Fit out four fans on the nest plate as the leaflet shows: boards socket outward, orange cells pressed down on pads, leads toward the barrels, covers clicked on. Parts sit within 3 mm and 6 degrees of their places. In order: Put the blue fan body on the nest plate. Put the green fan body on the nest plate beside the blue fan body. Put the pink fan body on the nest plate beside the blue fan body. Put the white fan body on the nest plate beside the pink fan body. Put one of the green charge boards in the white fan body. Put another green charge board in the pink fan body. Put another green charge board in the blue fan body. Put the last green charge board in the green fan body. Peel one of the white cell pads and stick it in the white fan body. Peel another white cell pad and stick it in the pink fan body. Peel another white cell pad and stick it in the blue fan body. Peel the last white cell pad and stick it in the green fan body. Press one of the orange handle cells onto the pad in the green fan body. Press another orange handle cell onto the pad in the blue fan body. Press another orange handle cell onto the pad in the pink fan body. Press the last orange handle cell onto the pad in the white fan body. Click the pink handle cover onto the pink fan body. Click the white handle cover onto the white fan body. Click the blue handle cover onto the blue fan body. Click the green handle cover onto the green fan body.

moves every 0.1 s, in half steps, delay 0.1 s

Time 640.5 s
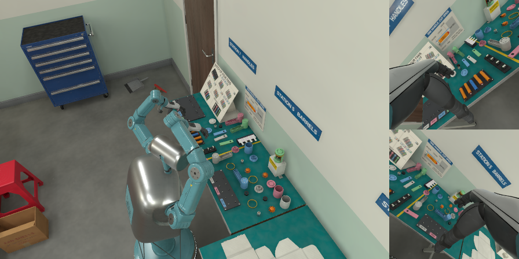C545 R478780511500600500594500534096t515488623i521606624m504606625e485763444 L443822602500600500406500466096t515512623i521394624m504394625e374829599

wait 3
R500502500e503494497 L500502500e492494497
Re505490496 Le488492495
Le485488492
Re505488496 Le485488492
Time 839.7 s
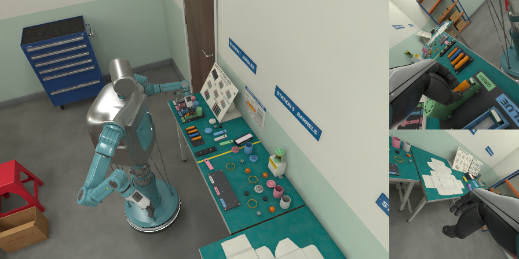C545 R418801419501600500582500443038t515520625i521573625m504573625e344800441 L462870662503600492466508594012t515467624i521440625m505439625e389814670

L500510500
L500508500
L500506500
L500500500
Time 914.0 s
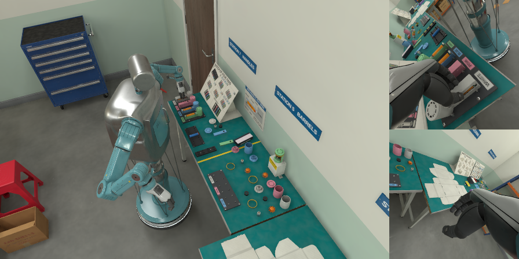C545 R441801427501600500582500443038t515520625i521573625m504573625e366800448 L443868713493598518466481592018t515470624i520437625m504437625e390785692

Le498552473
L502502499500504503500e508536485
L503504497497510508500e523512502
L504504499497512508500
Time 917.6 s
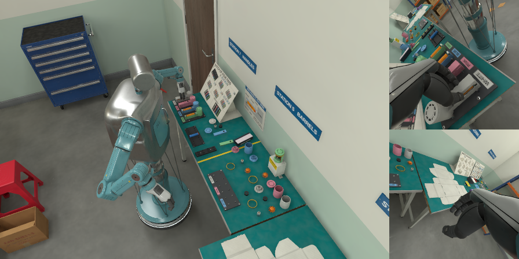C545 R441801427501600500582500443038t515520625i521573625m504573625e366800448 L443869713494598517471482594018t515471624i521437625m503437626e392797687

L498502507
L498500507495500497500
L498500507485500495500
L498502507478500493500
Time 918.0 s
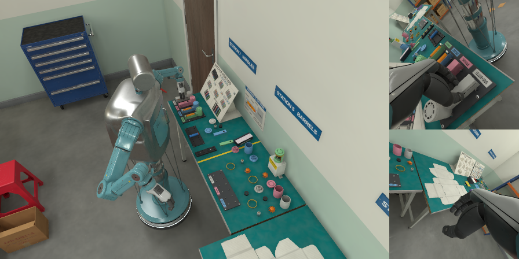C545 R441801427501600500582500443038t515520625i521573625m504573625e366800448 L443870714495599514471485595018t515471624i521437625m503437626e394797687

L498504504477500491500
L500506503481500493500
L500508500
L500506500
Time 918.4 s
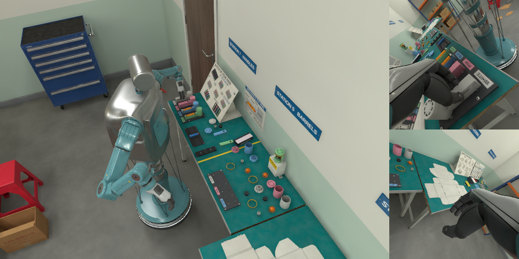C545 R441801427501600500582500443038t515520625i521573625m504573625e366800448 L443871715500600498470502595018t516471624i521437625m503438625e400799688

L500500500
Lt502470488
hold
hold
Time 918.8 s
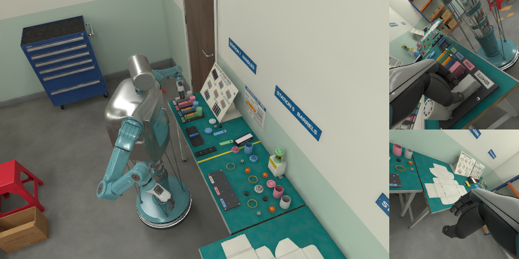C545 R441801427501600500582500443038t515520625i521573625m504573625e366800448 L443871715500600498470502596018t516471624i521437625m503438625e400798688

hold
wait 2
L498502501
L498506501500502500500
L500508500
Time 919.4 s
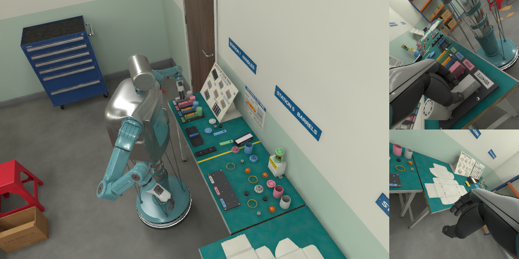C545 R441801427501600500582500443038t515520625i521573625m504573625e366800448 L443871715500600499470501596018t515471624i521437625m503438625e400798688

L500512500
L500516503
L500518503
L497522503
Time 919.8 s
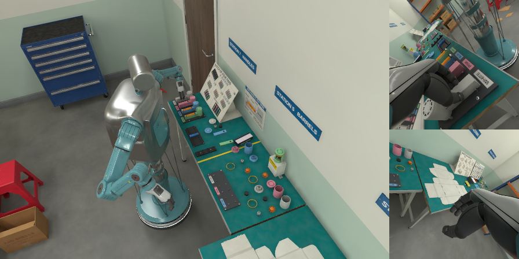C545 R441801427501600500582500443038t515520625i521573625m504573625e366800448 L443871715501600498471502596018t515471624i521437625m503438625e401799688

L498524504
L498524504501500502500
L500502503500500500500
hold
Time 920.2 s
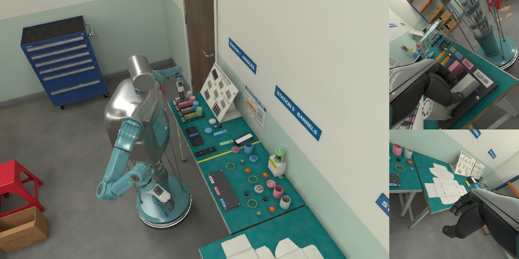C545 R441801426501600500582500443038t515520625i521573625m504573625e366800448 L443872715501600499472502596018t515470624i521437625m503438625e402799689

L500506500
hold
L500506500501500502500
hold
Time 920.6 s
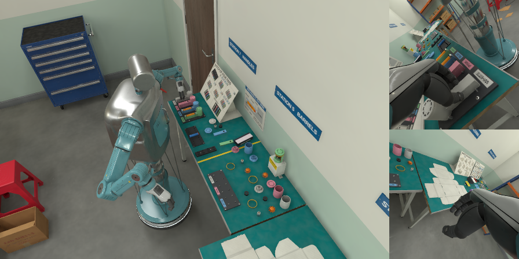C545 R441801427501600500582500443038t515520625i521573625m504573625e366800448 L443871715501600498472502596018t515470624i521437625m503437625e401799688

L500500500500500500500
hold
hold
hold
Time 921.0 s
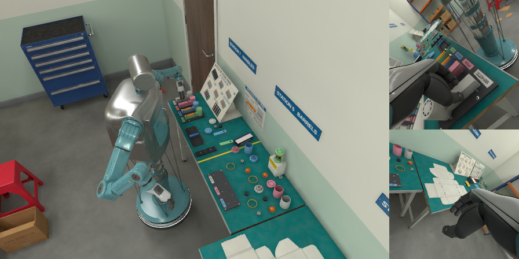C545 R441801427501600500582500443038t515520625i521573625m504573625e366800448 L443871715501600498472502596018t515471624i521437625m503437625e401799688

Lt503471489i499518494
L501502502t501486496i500509497m501505498
Lt500501500i501500500m500500501
Li500499500m500499500
Lt500501500i500498500m500498500
Lt500501500i499498500
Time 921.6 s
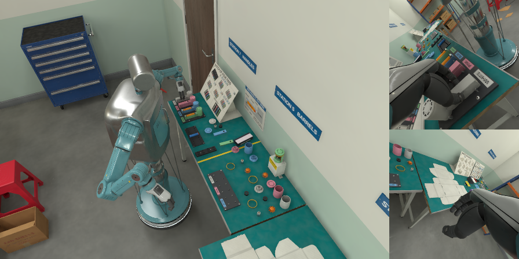C545 R441801427501600500582500443038t515520625i521573625m504573625e366800448 L443871715501600498472502596023t516473624i521434625m503435626e401799688

Lt500503500i500497500m500497500
Lt500507500i500493500m500492500
Lt500505500i500495500m500494500
hold
Lm501500500
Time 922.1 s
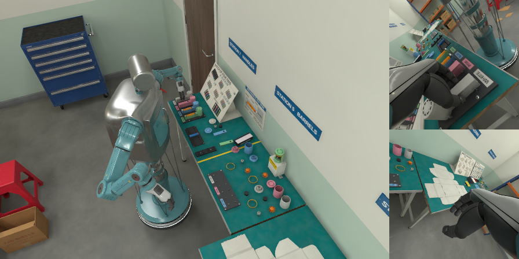C545 R441801427501600500582500443038t515520625i521573625m504573625e366800448 L443871715501600499472502596035t515478624i521429625m503428626e401799688

L500492497
L499482496t500499500
L499482496e484482506
Le490466516
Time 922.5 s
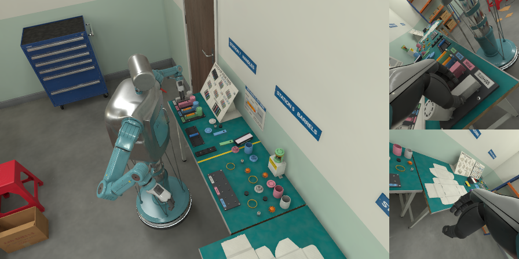C545 R441801427501600500582500443038t515520625i521573625m504573625e366800448 L443869714501600499472502596034t515478624i521428625m504429626e399797689

Le498456523
L500500500e503454521
Le507454520
Lm500501500e510456518
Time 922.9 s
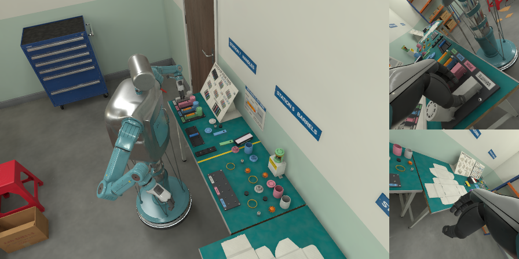C545 R441801427501600500582500443038t515520625i521573625m504573625e366800448 L443869714500600499472501596034t516477624i521428625m504429626e399787694

L509492479500498500500t500498500i500501500
L525478449t500491498i500505499m500503499e470484499
L535476425t500497500i500501500m500502500e462492493
L539482411t500492498i500505499m500504499
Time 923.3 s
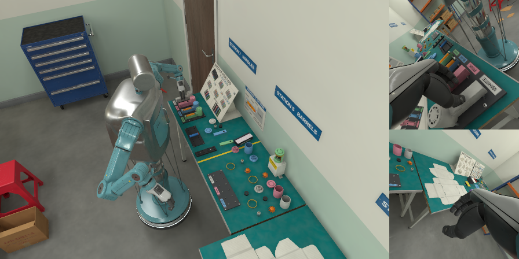C545 R441801427501600500582500443038t515520625i521573625m504573625e366800448 L447866707500600499471501596027t516473624i521431625m504431625e395783694

L542492405500498500500t499504501i500499501m500499500
L545496403m500499500
L547498404e514490507
L548500406499498498500t500502500
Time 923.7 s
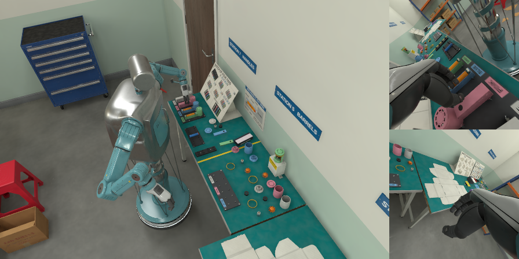C545 R441801427501600500582500443038t515520625i521573625m504573625e366800448 L455864689500600500470500595027t515474624i521431625m504431625e393782694

L543500418
L534496441e548464519
L527500455e569440525
L526504456500500500500e565454517
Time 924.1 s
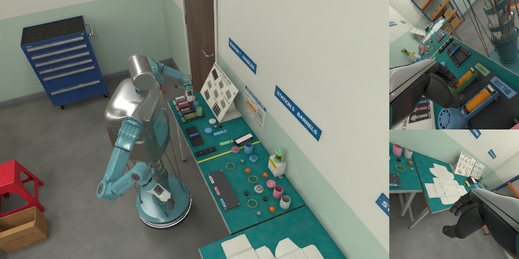C545 R441801427501600500582500443038t515520625i521573625m504573625e366800448 L464864673500600500469501595030t515476624i521431626m504431625e400777697

L532502451500498500500e563472509
L547498435e583470505
L559498422e609466498
L566500417500498500500
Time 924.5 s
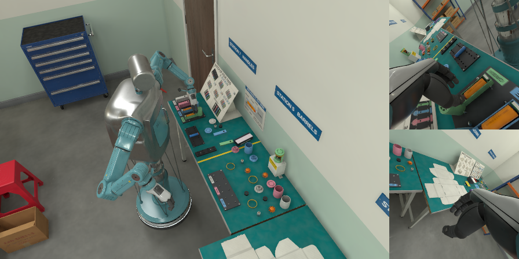C545 R441801427501600500582499443038t515520625i521573625m504573625e366800448 L473864659500600500468500595030t515476624i521431626m504431625e423767700

L568500417e608488475
L572498422e596500470
L574498423e585510466
L576500426e576518463
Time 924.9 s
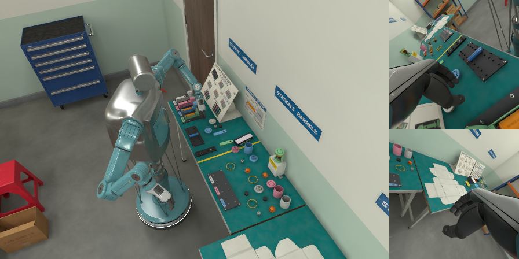C545 R441801427501600500582500443038t515520625i521573625m504573625e367800448 L488864642500600500468500595030t515476624i521431626m504431625e445766694

L578502428499498498500e574520457
L578504428
L577508430502498499500
L574516433502498499500
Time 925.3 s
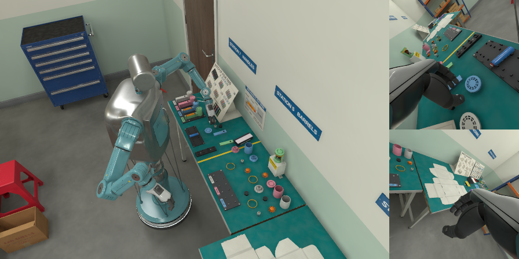C545 R441801427501600500582500443038t515520625i521573625m504573625e366800448 L503865628500600499467500594030t515476624i521431626m504431625e457769687

L562522444
L536526466500498500500
L517524486
hold
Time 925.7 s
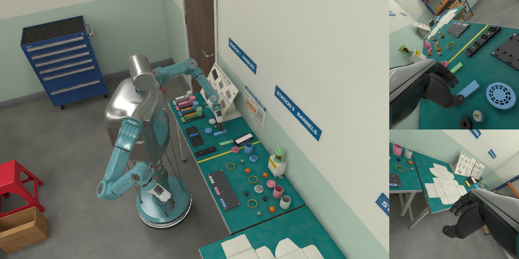C545 R441801427501600500582500443038t515520625i521573625m504573625e366800448 L516870616499600500465500594030t515476624i521431626m504431625e469775674

hold
hold
hold
L501502502
L503506500499500498500
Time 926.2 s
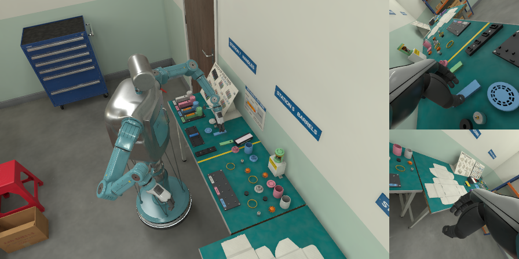C545 R441801427501600500582500443038t515520625i521573625m504573625e366800448 L516871616500600500465500594030t515476624i521431626m504431625e469776674

L502510499
L500512497
L502512499
L500512500
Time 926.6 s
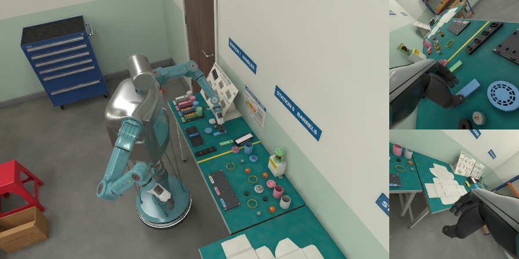C545 R441801427501600500582500443038t515520625i521573625m504573625e366800448 L517872616500600500465501594030t515476624i521431626m504431625e469778674

L500512500
L500510500
L500510500
L500512500
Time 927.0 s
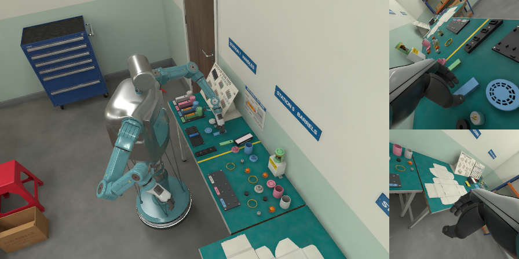C545 R441801427501600500582500443038t515520625i521573625m504573625e366800448 L517875616500600499465501594030t515476624i521431626m504431625e469780673

L500512500
L500512500
L500510500
L500512500
